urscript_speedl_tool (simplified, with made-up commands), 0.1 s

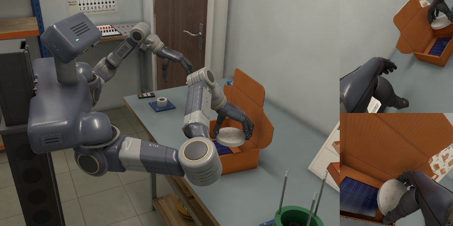R 204 596 969, 0 100 0, 99 0 12, 94, tips 15 -11 123, 21 98 125, 4 99 125, -12 95 121, -28 92 108. L 31 525 1303, 21 98 -4, -96 22 20, 85, tips 15 3 124, 21 -97 125, 4 -97 125, -13 -97 122, -28 -98 106. Base. Camera 727, 0 47 88, 100 0 0

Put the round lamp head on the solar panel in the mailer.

right: speedl(in_tool([0.272, -0.022, 0.006, 0.02, 0.06, -0.37]), a=5)
right: rq_move(44)
right: set_thumb([0.000, 0.000, 0.000])
right: set_index([0.000, 0.000, 0.000])
right: set_middle([0.000, 0.000, 0.000])
right: set_ring([0.000, 0.000, 0.000])
right: set_little([0.000, 0.000, 0.000])
left: speedl(in_tool([0.000, 0.000, 0.000, 0.00, 0.00, 0.00]), a=5)
left: rq_move(28)
left: set_thumb([0.000, 0.000, 0.000])
left: set_index([0.000, 0.000, 0.000])
left: set_middle([0.000, 0.000, 0.000])
left: set_ring([0.000, 0.000, 0.000])
left: set_little([0.000, 0.000, 0.000])
set_base([0.000, 0.000, 0.00])
